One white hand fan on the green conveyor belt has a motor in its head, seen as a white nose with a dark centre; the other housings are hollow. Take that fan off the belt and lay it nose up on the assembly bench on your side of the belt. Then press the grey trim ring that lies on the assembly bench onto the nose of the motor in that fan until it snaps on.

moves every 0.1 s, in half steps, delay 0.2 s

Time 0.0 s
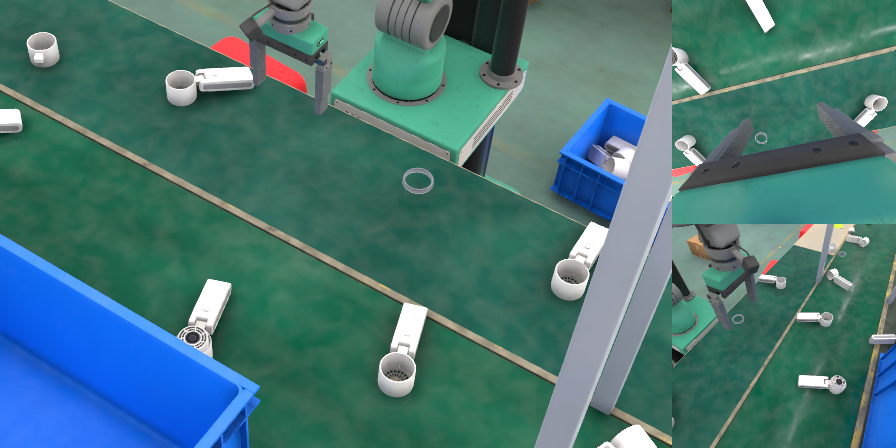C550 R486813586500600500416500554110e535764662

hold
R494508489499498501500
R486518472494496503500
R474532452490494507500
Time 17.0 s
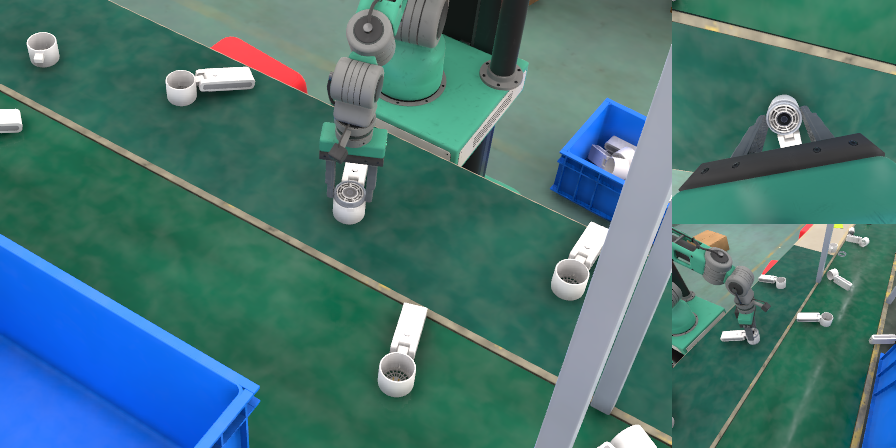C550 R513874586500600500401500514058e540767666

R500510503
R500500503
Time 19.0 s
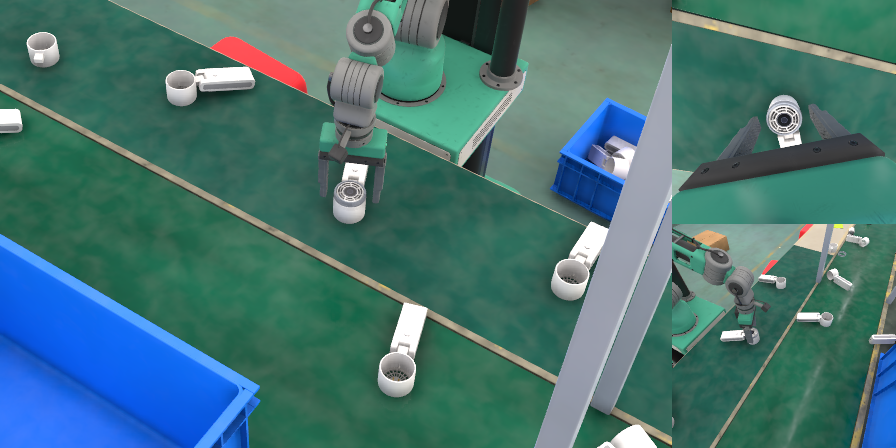C550 R513873587500600500401500514084e540767667

R500428500
R499424499
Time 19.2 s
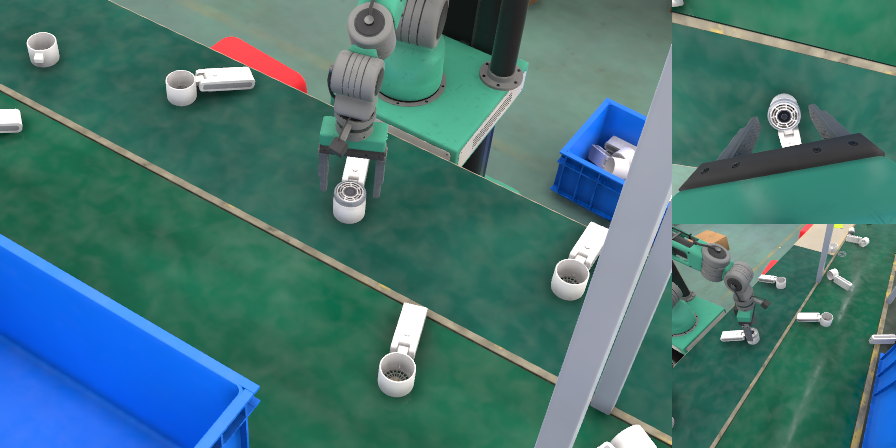C550 R513869587500600500401500514084e541766668

R500432500
R500448500
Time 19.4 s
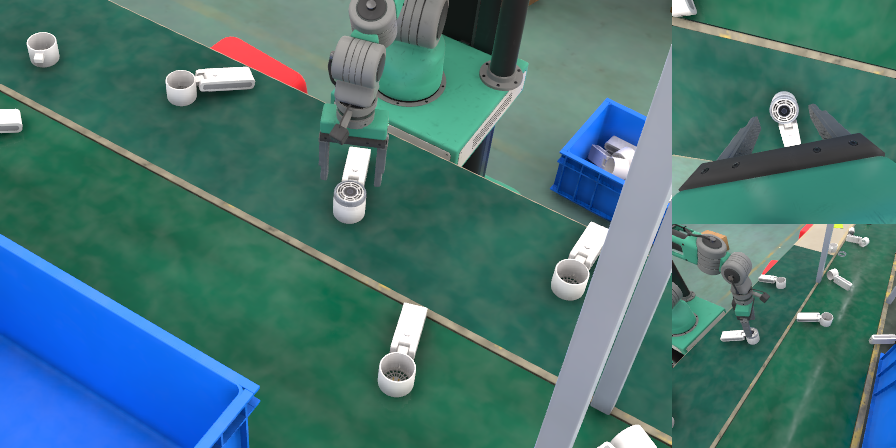C550 R513860587500600499401500514084e541766671

R500464500
R500480500
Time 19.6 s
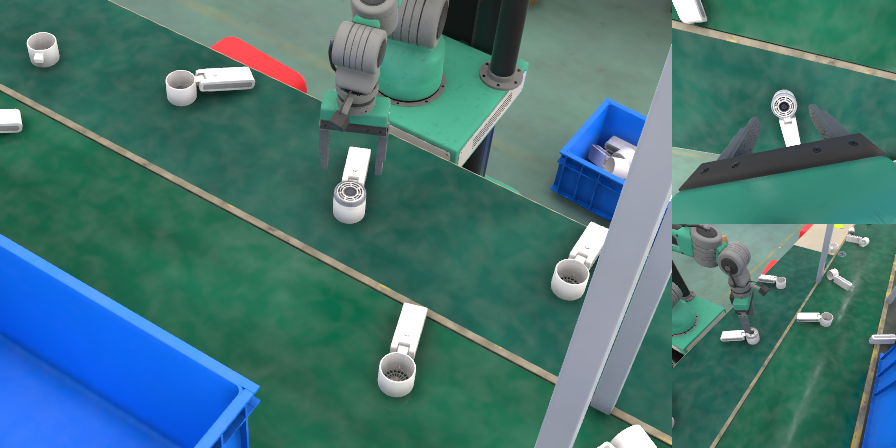C550 R513854587500600500401500514084e542765672

hold
hold
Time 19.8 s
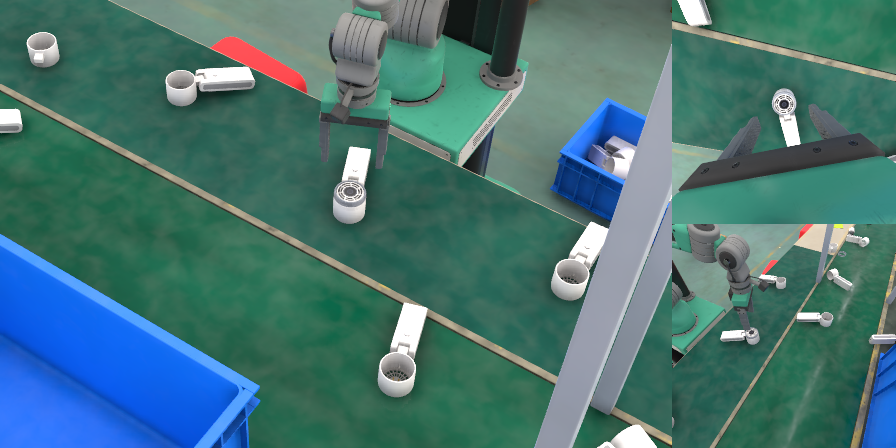C550 R513850587500600500401500514084e542765673

hold
hold
